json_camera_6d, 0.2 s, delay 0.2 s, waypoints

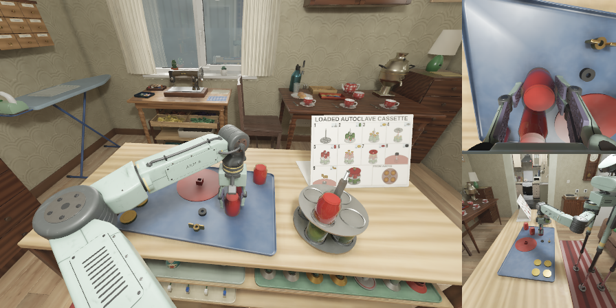R 5 163 641, 0 82 57, -100 -2 3, 56. Base. Camera 559, 0 -82 -57
{"arm": {"position": [0.005, 0.163, 0.641], "rotation": [-0.039, 0.570, -0.821, -0.999, -0.025, 0.031], "gripper": 0.056}, "base": [0.000, 0.000, 0.000]}

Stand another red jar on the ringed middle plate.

{"arm": {"position": [0.007, 0.121, 0.612], "rotation": [-0.049, 0.565, -0.824, -0.999, -0.026, 0.042], "gripper": 0.047}, "base": [-0.001, 0.000, 0.000]}
